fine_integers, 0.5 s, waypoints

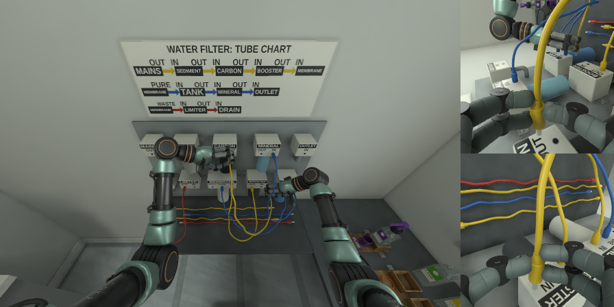R 570 -187 222, 21 60 -77, -13 80 59, 6, tips 0 -13 130, 12 10 130, -12 11 132. L 559 -5 452, 20 -88 -43, 10 45 -89, 6, tips 0 13 130, 12 -10 130, -12 -11 131. Base. Head 0 41. Camera 139 -1 861, 75 0 -66, 0 -100 0
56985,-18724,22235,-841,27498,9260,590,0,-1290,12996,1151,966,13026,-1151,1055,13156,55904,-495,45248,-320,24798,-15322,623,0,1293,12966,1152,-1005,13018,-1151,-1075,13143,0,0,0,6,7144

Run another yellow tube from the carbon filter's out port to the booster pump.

57349,-15633,19702,-476,26547,11473,0,0,470,11743,1152,-333,12226,-1152,-590,12153,57477,-436,42638,-342,24797,-15303,48,0,-406,11768,1151,311,12252,-1152,580,12165,-8,-7,-3,12,7164
